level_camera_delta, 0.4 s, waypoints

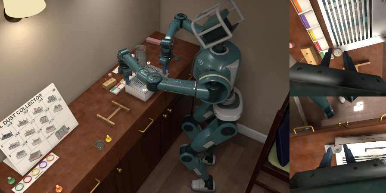R 97 1264 1551, 0 100 0, -49 0 -87, 34. L -162 1263 1453, -1 100 0, 40 0 -92, 34. Base. Camera 1359, -2 70 72, 100 4 0

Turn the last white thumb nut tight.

R486465511500469500500 L515465489500466500500
